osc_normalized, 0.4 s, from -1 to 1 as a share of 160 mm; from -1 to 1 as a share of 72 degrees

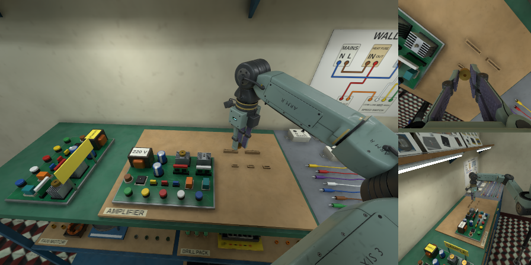R 686 -106 116, 1 0 -100, 63 -78 1, 22. Base. Head 4 38. Camera 242 6 504, 79 5 -62, 7 -100 0

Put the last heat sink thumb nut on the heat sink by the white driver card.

[-0.111, 0.504, 0.006, 0.000, 0.000, 0.615, 0.80, 0.000, 0.000, 0.000, 0.000, 0.000]
